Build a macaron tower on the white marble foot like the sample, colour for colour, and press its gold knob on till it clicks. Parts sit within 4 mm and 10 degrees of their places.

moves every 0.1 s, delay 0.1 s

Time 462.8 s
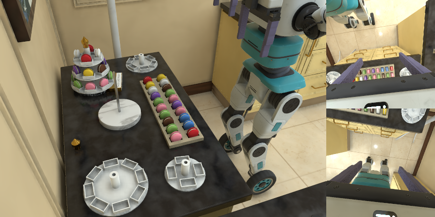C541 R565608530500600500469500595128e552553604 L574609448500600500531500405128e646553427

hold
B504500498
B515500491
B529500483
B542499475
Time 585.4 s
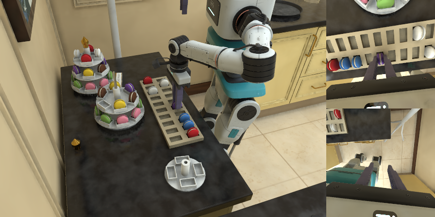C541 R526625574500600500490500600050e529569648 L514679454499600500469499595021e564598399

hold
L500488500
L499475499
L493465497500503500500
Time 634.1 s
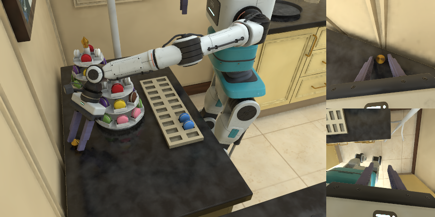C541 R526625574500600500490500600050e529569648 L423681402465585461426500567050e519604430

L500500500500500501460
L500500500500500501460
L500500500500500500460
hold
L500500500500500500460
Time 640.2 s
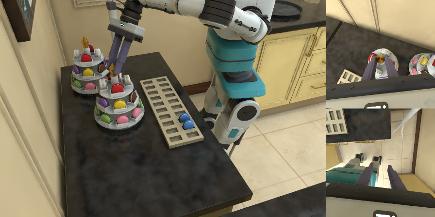C541 R526625574500600500490500600050e529569648 L456631445464585460426500567028e537570423

hold
hold
hold
hold
L500502499500500499500
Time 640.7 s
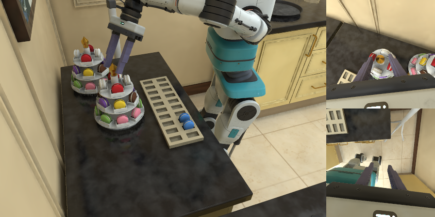C541 R526625574500600500490500600050e529569648 L455630445464584460426499567055e537569423

hold
hold
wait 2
L500492500
L501482500
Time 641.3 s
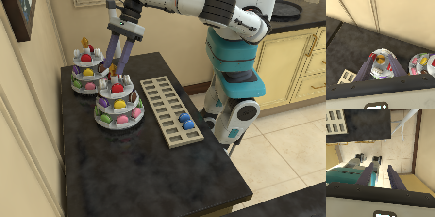C541 R526625574500600500490500600050e529569648 L455630445465585460426500567055e537569423

L504472501
L510468502e510486502
L523474505e515486498
L535482507
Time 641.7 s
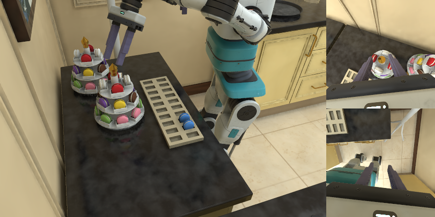C541 R526625574500600500490500600050e529570648 L459618446464585460426500567055e541564423

L540489507
L540493507
L533496506
L524498505
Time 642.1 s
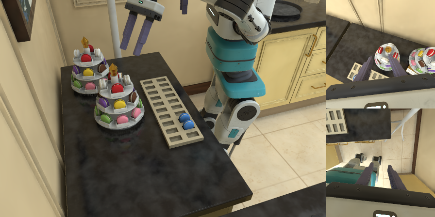C541 R526625574500600500490500600050e529570648 L475613449464584460426500567055e550563419

L512499502
L504500500
hold
hold
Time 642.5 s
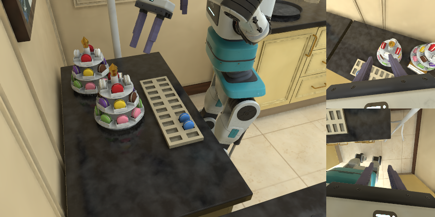C541 R526625574500600500490500600050e529570648 L480613450464585460426500567055e551563418

hold
hold
hold
hold
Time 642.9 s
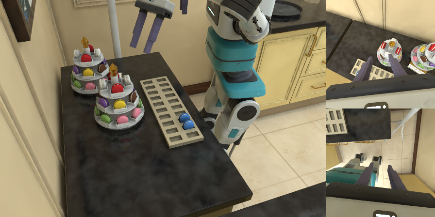C541 R526625574500600500490500600050e529569648 L480613450464585460426500567055e551563418

hold
hold
hold
hold
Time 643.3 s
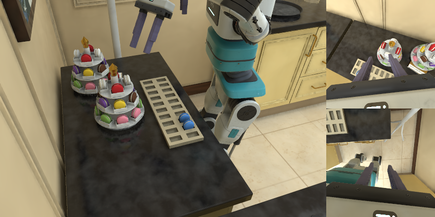C541 R526625574500600500490500600050e529569648 L480613450465585460426500567055e551563418

done
